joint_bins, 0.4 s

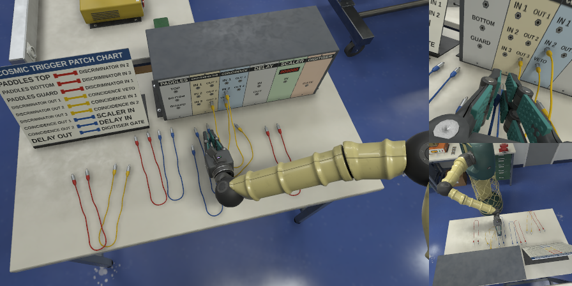R joints 106 43 44 102 16 69 122, 924 -372 94, 84 -42 -34, -44 -90 0, 11. Torso joints 680. Camera 594 -68 989, 31 -31 -90, -67 -74 2

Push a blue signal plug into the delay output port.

151 157 121 147 129 124 112 0 128
